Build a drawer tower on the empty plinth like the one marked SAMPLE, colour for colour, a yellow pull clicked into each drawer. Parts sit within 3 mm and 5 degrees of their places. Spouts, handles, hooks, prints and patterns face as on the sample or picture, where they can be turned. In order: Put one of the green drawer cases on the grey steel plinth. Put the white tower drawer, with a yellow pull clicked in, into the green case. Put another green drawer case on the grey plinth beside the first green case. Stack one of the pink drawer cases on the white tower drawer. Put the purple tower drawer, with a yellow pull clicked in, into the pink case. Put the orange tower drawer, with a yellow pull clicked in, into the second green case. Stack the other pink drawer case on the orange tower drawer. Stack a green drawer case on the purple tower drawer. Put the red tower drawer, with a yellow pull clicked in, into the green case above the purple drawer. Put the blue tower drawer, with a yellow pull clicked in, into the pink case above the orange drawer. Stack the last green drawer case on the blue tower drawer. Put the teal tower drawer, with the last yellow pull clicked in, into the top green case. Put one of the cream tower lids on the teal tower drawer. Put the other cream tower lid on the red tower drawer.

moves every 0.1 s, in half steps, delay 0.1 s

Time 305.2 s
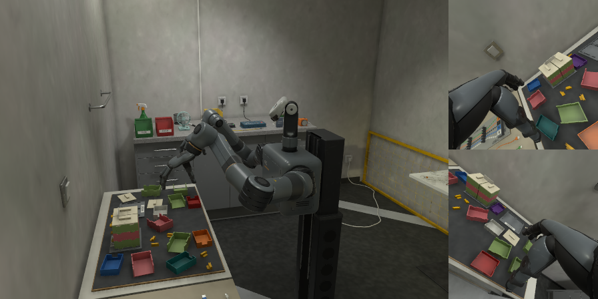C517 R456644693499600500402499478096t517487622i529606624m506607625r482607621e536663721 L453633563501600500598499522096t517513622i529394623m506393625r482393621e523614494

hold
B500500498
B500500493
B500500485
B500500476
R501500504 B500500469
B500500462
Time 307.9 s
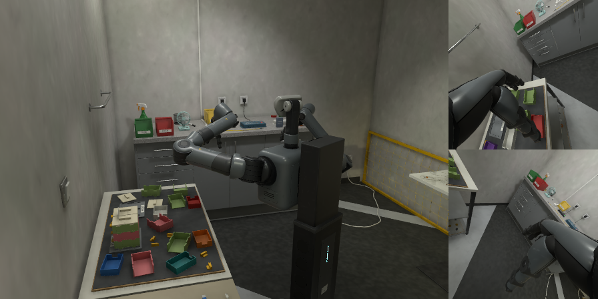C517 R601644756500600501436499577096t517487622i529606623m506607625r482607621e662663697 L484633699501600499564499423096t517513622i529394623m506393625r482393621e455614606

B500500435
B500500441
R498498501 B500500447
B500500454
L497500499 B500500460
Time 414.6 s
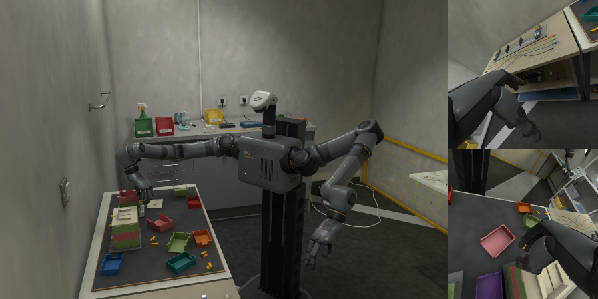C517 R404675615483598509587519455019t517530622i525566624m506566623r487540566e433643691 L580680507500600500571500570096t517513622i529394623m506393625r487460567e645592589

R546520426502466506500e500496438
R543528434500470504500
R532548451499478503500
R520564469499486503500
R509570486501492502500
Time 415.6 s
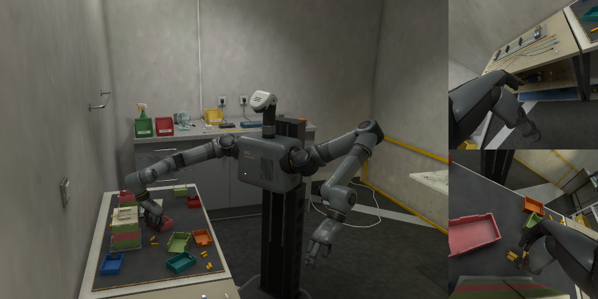C517 R416696594476597504596524485026t517525624i525569625m506568624r487540567e434650674 L580680507500600500571500570096t517513622i529394623m506393625r487460567e645592589

hold
hold
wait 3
R500512500
R499528498500498500500
R499540498
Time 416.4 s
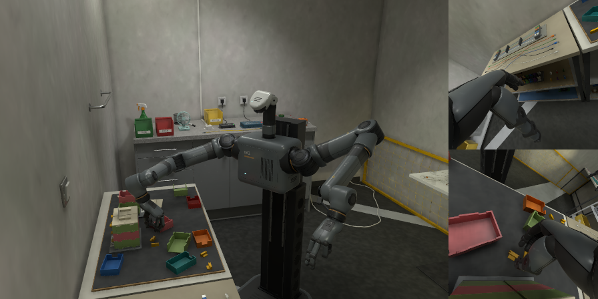C517 R416699594476597504596524485026t517525624i525569625m506568624r487540567e435651674 L580680507500600500571500570096t517513622i529394623m506393625r487460567e645592589

R501542497498498501500
R502540499
R501536502t500504500i500498500m500498500
R500526500t500506500i500495500m500495500
R500518500t500506500
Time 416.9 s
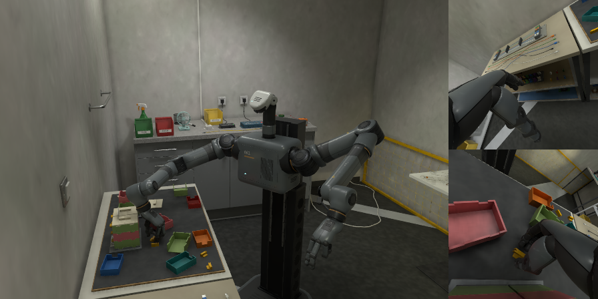C517 R416709594476597503596525486023t517527624i525568625m506567624r487540567e436655673 L580680507500600500571500570096t517513622i529394623m506393625r487460567e645592589

Rt500505500i500495500m500495500
R498506501500500500500t500505500i500496500m500495500
Rt500505500i500496500m500495500
Rt500505500i500495500m500495500
Rt500505500i500495500m500495500
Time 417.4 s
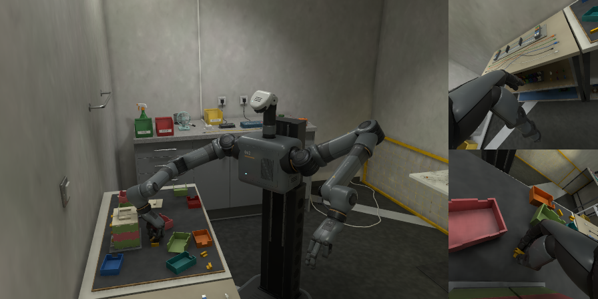C517 R417710594476597503596524486008t517535624i525561625m506559625r487540567e436656673 L580680507500600500571500570096t517513622i529394623m506393625r487460567e645592589

Rt500500499i499495500m500499500
Rt501507497i500497498m500497498
Rt502520492i499491496m500492495r500500497
Rt504531486i499487494m500486493
R498502501t504532485i499485494m500485492r500500497
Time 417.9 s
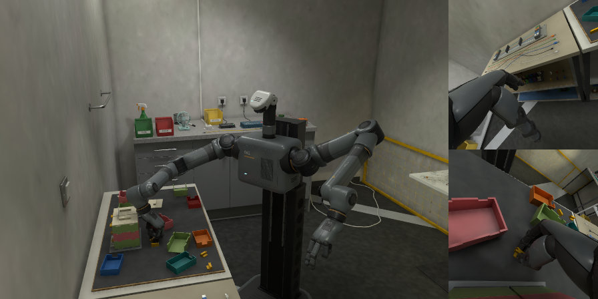C517 R416711594476597503596524486004t517537623i525559624m506557624r487540565e436656673 L580680507500600500571500570096t517513622i529394623m506393625r487460567e645592589

Rr500500497
Ri499485494r500500497
R500500500r500500497
R500490500r500500497
R498474501
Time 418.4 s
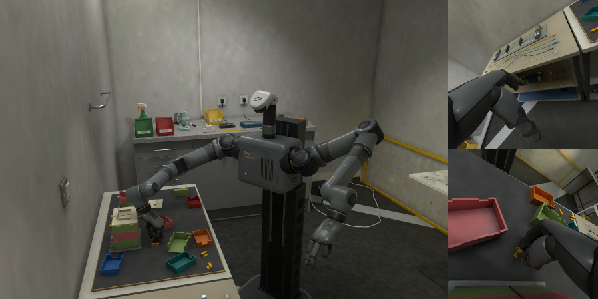C517 R416710594476597503596524486003t516539623i525559624m506557624r487540561e436656673 L580680507500600500571500570096t517513622i529394623m506393625r487460567e645592589

R498452501500502500500t505530485r500501497
R499438503500506500500e489474504
R496438506500514500500e488470513
R493446509500522500500r500501499
R490456513500530500500
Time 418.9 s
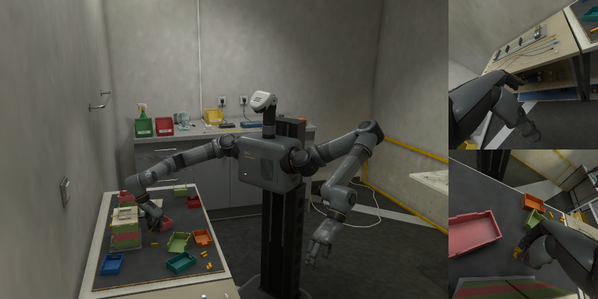C517 R416697595476597505595525479003t517539623i525559624m506557624r487541557e434651675 L580680507500600500571500570096t517513622i529394623m506393625r487460567e645592589

R489462515502536499500
R489464515502538499500
R486466514500536500500
R486468514500536500500
R488470513500536500500
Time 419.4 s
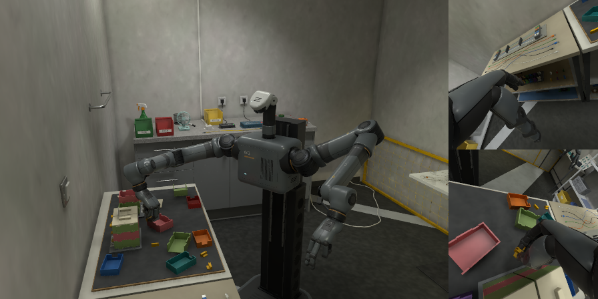C517 R413687599479597513583525450003t517539623i525559624m506557624r487542557e433647682 L580680507500600500571500570096t517513622i529394623m506393625r487460567e645592589

R488468513500536500500
R487470516500536500500
R487470516500536500500
R487472516500536500500
R488470513501536502500
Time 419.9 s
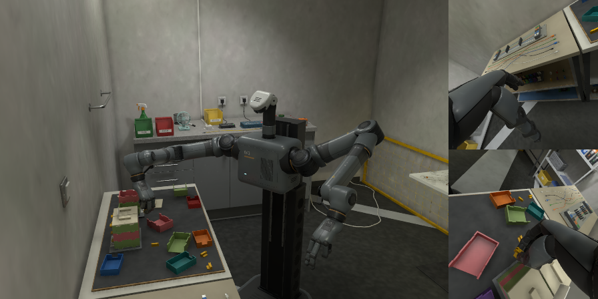C517 R409679603484597519561524425003t517539623i525559624m506557624r487542557e432644689 L580680507500600500571500570096t517513622i529394623m506393625r487460567e645592589

R488472513501536502500
R487476516500538500500
R487482516500538500500
R487488516502536499500
R486490514502536499500
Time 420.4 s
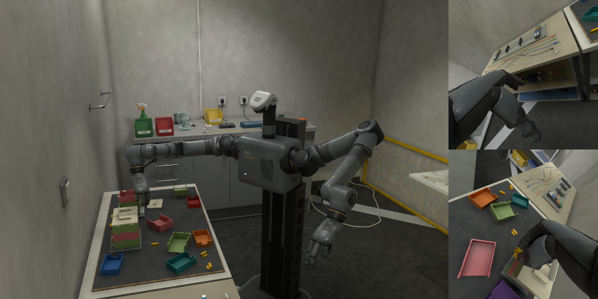C517 R406672607491597523531525408003t517539623i525559624m506557624r487542557e433640696 L580680507500600500571500570096t517513622i529394623m506393625r487460567e645592589

R488492513500536500500
R487492516501536502500e504480526
R488494518501536502500
R487496516500536500500
R489498515500536500500
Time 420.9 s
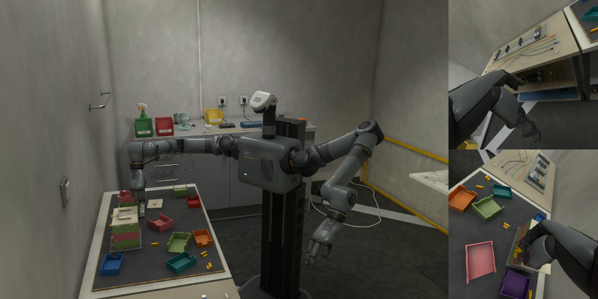C517 R403670611500597525499525403003t517539623i525559624m506557624r487542557e434636702 L580680507500600500571500570096t517513622i529394623m506393625r487460567e645592589

R486498514500536500500
R487500516500536500500
R487500516500538500500
R487500516500536500500
R488502518503536501500
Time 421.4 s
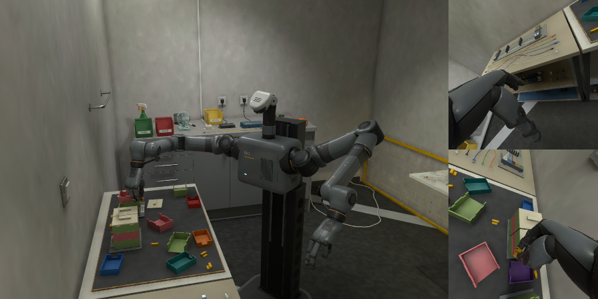C517 R400670615509597524467525409003t517539623i525559624m506557624r487542557e435634708 L580680507500600500571500570096t517513622i529394623m506393625r487460567e645592589

R487504516503536501500
R487506516500536500500
R488506518500538500500
R489506517500536500500
R487510516500536500500
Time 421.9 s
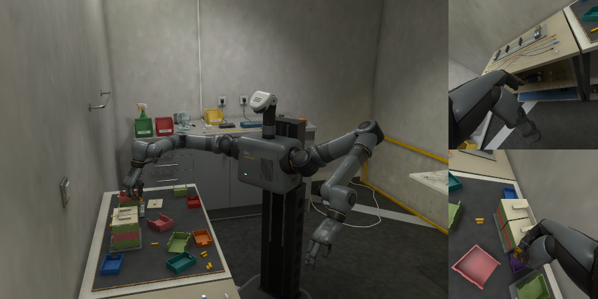C517 R397672619516597520438526426003t517539623i525559624m506557624r487542557e437632711 L580680507500600500571500570096t517513622i529394623m506393625r487460567e645592589

R487516516500536500500
R488524518502536499500
R488534518503536501500
R488550518501538502500
R489562517500538500500
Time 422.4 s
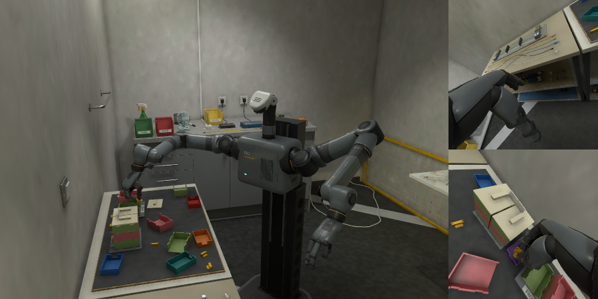C517 R393678624522597514417526451003t517539623i525559624m506557624r487542557e438631714 L580680507500600500571500570096t517513622i529394623m506393625r487460567e645592589

R489568517500536500500
R489568515500534500500
R490560513500528500500
R494552511500522500500t506529486i499484494m500484491r500501500
R497538508500516500500
